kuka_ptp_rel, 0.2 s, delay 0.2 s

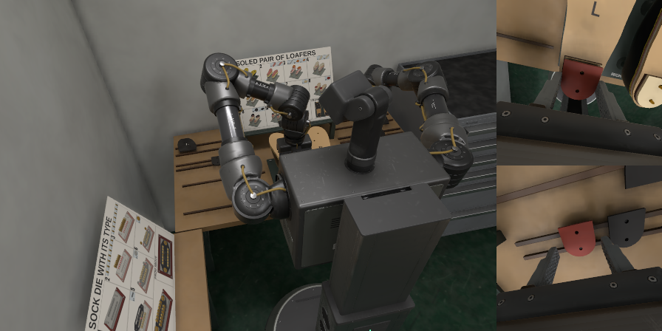R joints 97 27 -125 64 -63 19 -49, 636 -344 41, 0 0 -100, -2 -100 0, 66. L joints 118 8 -104 131 -66 12 32, 370 65 184, 6 0 -100, -2 -100 0, 53. Torso joints 660. Base. Camera -488 326 1057, 71 -8 -70, -18 -98 -7

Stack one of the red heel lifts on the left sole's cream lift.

R: PTP_REL {A1 -0.58, A2 -0.25, A3 -0.08, A4 -0.66, A5 0.36, A6 0.01, A7 -0.20}
L: PTP_REL {A1 -0.38, A2 -0.21, A3 -0.23, A4 -0.32, A5 -0.03, A6 -0.35, A7 -0.19}
L: GRIP(42.8)
